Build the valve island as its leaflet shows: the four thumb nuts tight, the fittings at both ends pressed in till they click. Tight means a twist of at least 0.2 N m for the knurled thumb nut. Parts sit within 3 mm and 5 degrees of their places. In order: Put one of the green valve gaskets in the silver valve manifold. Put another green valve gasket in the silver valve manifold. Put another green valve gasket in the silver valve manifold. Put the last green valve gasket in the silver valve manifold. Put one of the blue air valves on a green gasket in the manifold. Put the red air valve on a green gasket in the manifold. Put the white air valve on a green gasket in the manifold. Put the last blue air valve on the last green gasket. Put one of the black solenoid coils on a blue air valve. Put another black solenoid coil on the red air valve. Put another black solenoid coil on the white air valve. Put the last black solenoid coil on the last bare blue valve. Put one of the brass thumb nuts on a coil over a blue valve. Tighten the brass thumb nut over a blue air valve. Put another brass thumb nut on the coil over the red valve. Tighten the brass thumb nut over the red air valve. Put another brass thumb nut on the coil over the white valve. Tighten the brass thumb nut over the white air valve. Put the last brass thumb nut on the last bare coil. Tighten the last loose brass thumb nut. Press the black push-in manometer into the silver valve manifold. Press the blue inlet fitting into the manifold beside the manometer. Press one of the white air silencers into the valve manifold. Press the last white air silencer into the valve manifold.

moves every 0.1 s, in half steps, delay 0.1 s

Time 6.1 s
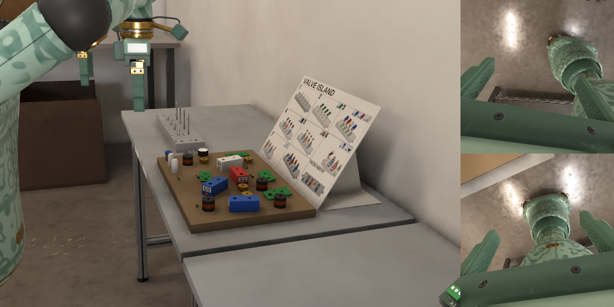C520 R454562484499600500518500402110e448513412 L403568572501600501518500402110e330505574

hold
B501502499
B505509495
B510517489
R503500506 L503502506 B515525484
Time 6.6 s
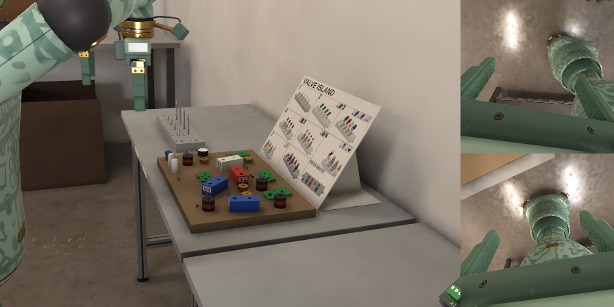C520 R456562485499600500516500401110e448513414 L406567575501600501516501401110e334505578

B520533480
B523539476
B525542474
B528545472
